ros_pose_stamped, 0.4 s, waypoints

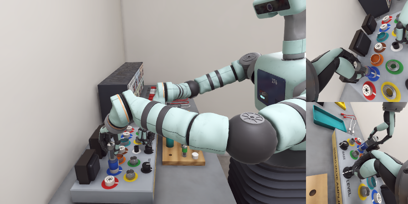R 556 60 96, 0 0 -100, 73 68 0, 0, tips 14 37 101, 17 45 103, 4 47 103. L 669 168 138, 1 -1 -100, -81 59 -1, 21, tips 12 -20 104, 16 -55 105, 4 -54 105. Base. Camera 503 693 494, 5 -94 -35, -100 -4 -3
right_pose: {position: {x: 0.5561, y: 0.0596, z: 0.0959}, orientation: {x: 0.400, y: 0.917, z: 0.002, w: 0.001}}
right_gripper: {position: 0.0000}
right_thumb: {thumb_x: 0.0137, thumb_y: 0.0367, thumb_z: 0.1013}
right_index: {index_x: 0.0174, index_y: 0.0449, index_z: 0.1031}
right_middle: {middle_x: 0.0035, middle_y: 0.0472, middle_z: 0.1033}
left_pose: {position: {x: 0.6694, y: 0.1678, z: 0.1380}, orientation: {x: -0.452, y: 0.892, z: -0.005, w: 0.003}}
left_gripper: {position: 0.0212}
left_thumb: {thumb_x: 0.0122, thumb_y: -0.0204, thumb_z: 0.1042}
left_index: {index_x: 0.0162, index_y: -0.0546, index_z: 0.1053}
left_middle: {middle_x: 0.0036, middle_y: -0.0538, middle_z: 0.1048}
base: {forward: 0.0000, left: 0.0000, turn_left: 0.000}

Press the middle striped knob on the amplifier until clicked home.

right_pose: {position: {x: 0.5559, y: 0.0598, z: 0.0923}, orientation: {x: 0.399, y: 0.917, z: 0.002, w: 0.000}}
right_gripper: {position: 0.0075}
right_thumb: {thumb_x: 0.0125, thumb_y: 0.0285, thumb_z: 0.1039}
right_index: {index_x: 0.0174, index_y: 0.0489, index_z: 0.1051}
right_middle: {middle_x: 0.0035, middle_y: 0.0492, middle_z: 0.1053}
left_pose: {position: {x: 0.6698, y: 0.1683, z: 0.1354}, orientation: {x: -0.453, y: 0.892, z: -0.004, w: 0.003}}
left_gripper: {position: 0.0068}
left_thumb: {thumb_x: 0.0151, thumb_y: -0.0476, thumb_z: 0.0944}
left_index: {index_x: 0.0164, index_y: -0.0356, index_z: 0.0983}
left_middle: {middle_x: 0.0044, middle_y: -0.0461, middle_z: 0.1020}
